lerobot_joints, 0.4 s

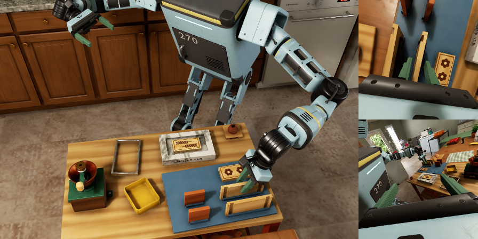R joints 45 70 -5 113 -34 70 -52, 403 -264 350, 4 98 -20, 99 -7 -13, 110. L joints 55 70 -36 95 -96 69 -29, 505 446 72, 28 -26 -92, -68 -73 0, 32. Torso joints 438. Base. Camera 1190 671 1081, -57 -41 -71, -58 82 0
{"right_j1.pos": 45.0, "right_j2.pos": 70.1, "right_j3.pos": -5.1, "right_j4.pos": 113.2, "right_j5.pos": -33.9, "right_j6.pos": 69.9, "right_j7.pos": -52.2, "right_grip.pos": 100, "left_j1.pos": 55.5, "left_j2.pos": 70.3, "left_j3.pos": -36.2, "left_j4.pos": 95.0, "left_j5.pos": -96.0, "left_j6.pos": 69.2, "left_j7.pos": -28.7, "left_grip.pos": 29, "t1.pos": 437.6, "forward.pos": 0.0, "left.pos": 0.0, "turn_left.pos": 0.0}

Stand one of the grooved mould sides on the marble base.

{"right_j1.pos": 45.0, "right_j2.pos": 70.1, "right_j3.pos": -5.2, "right_j4.pos": 113.1, "right_j5.pos": -34.0, "right_j6.pos": 69.9, "right_j7.pos": -52.2, "right_grip.pos": 100, "left_j1.pos": 55.5, "left_j2.pos": 70.3, "left_j3.pos": -36.2, "left_j4.pos": 95.0, "left_j5.pos": -96.1, "left_j6.pos": 69.2, "left_j7.pos": -28.7, "left_grip.pos": 0, "t1.pos": 437.6, "forward.pos": 0.0, "left.pos": 0.1, "turn_left.pos": 0.0}
